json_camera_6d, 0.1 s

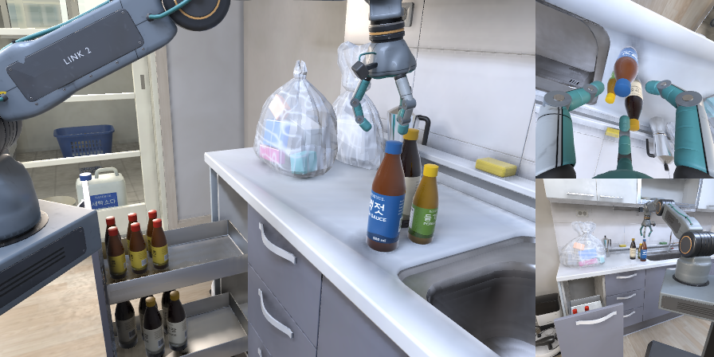R 231 -107 771, 15 91 38, -26 -33 90, 67, tips 0 -41 147, 36 21 147, -36 20 147. Camera 1285, 1 -94 -34
{"arm": {"position": [0.231, -0.107, 0.771], "rotation": [-0.953, 0.237, -0.191, -0.264, -0.334, 0.905], "gripper": 0.067, "thumb": [0.000, -0.041, 0.147], "index": [0.036, 0.021, 0.147], "middle": [-0.036, 0.020, 0.147]}}

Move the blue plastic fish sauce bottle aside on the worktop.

{"arm": {"position": [0.232, -0.103, 0.773], "rotation": [-0.953, 0.236, -0.191, -0.264, -0.334, 0.905], "gripper": 0.062, "thumb": [0.000, -0.036, 0.147], "index": [0.032, 0.019, 0.147], "middle": [-0.032, 0.018, 0.147]}}
